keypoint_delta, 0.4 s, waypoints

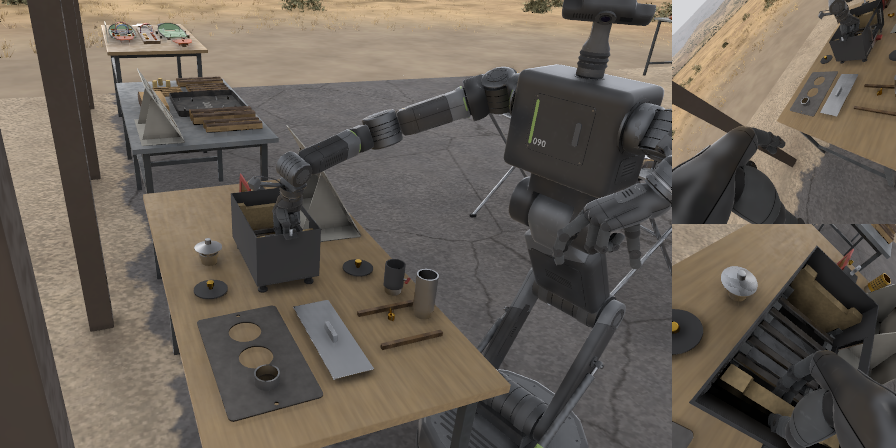R -106 743 1350, 13 94 -31, -33 34 88, 14, tips 16 29 124, 24 58 125, 7 58 124, -10 42 56, -22 42 51. L 438 438 776, 0 100 0, 99 0 -14, 96, tips 15 12 123, 24 -105 124, 6 -106 125, -10 -40 67, -22 -39 60. Base. Camera 883, 2 45 89, 100 -4 0

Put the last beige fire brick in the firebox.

R499509504497499502507492477t503523492i498491497m499487494r500499501l500500500 L500500499t500500500i500500500m500500500r500500501l500500500 B500500500
